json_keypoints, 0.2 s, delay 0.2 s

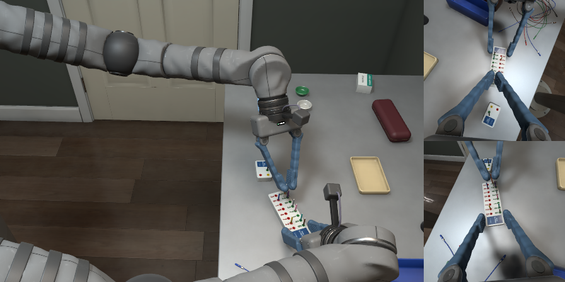R 669 -131 22, -5 67 -74, 100 8 0, 44. L 669 -32 62, 6 -56 -83, -100 -10 0, 1. Camera 387 -575 779, 15 70 -70, 98 -22 -1
{"right": {"points": [675.5, -211.9, 110.4, 637.3, -133.8, 21.8, 700.7, -128.4, 22.1]}, "left": {"points": [661.7, 35.0, 160.8, 657.9, -33.2, 61.6, 679.1, -31.1, 61.6]}}

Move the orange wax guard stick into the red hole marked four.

{"right": {"points": [674.8, -211.7, 104.1, 641.0, -133.8, 15.1, 694.7, -129.1, 15.2]}, "left": {"points": [651.2, -6.6, 154.3, 647.9, -74.7, 55.0, 667.8, -72.8, 55.0]}}
